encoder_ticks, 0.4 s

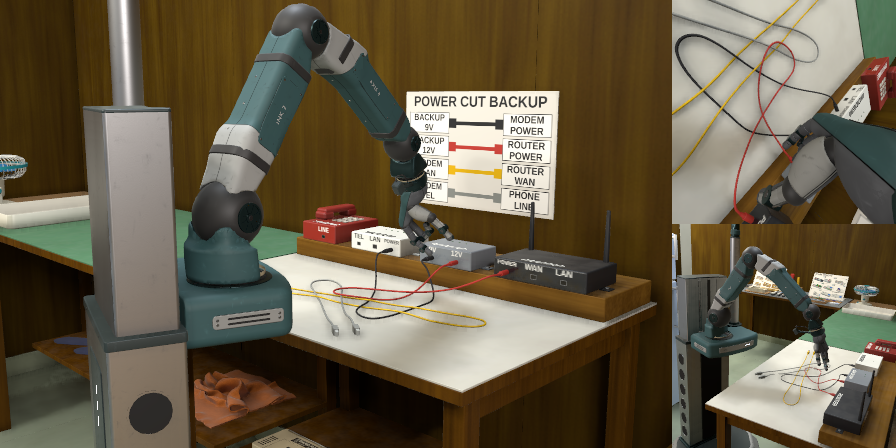R joints -24 24 107 24 -90, 577 194 129, 56 -41 -72, -10 83 -55, 45, tips 15 6 125, 15 87 126, 6 43 74. Torso joints 575. Base. Camera -275 -1181 453, 40 90 -17, 91 -41 -1
1773,2324,3260,2325,1019,45,15,6,125,15,87,126,6,43,74,575,0,0,2048

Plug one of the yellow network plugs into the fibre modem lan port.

1649,2256,3378,2203,1412,20,15,22,125,15,67,126,6,43,74,575,0,0,2048
